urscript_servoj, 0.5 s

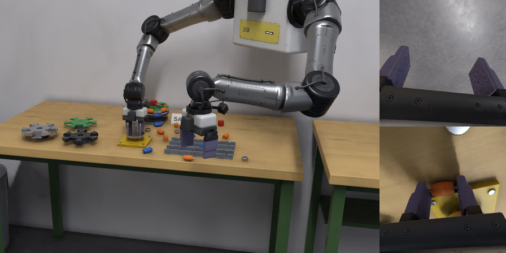R joints 52 61 -103 92 64 -46 4, 382 -414 26, 0 0 -100, -63 77 0, 43. L joints 44 37 -46 86 54 -98 32, 563 289 210, 0 0 -100, 0 100 0, 94. Torso joints 530. Base. Camera 1256 1223 645, -55 -78 -31, -82 57 2
servoj([0.9137, 1.0675, -1.8058, 1.6000, 1.1107, -0.8035, 0.0765]) # right
rq_move(139) # right
servoj([0.7719, 0.6416, -0.8013, 1.4926, 0.9379, -1.7034, 0.5603]) # left
rq_move(0) # left
set_torso([0.530])
set_base([0.000, 0.000, 0.0000])

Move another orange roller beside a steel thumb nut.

servoj([0.9130, 1.0670, -1.8053, 1.5991, 1.1099, -0.8033, 0.0768]) # right
rq_move(196) # right
set_base([0.000, 0.000, 0.0001])
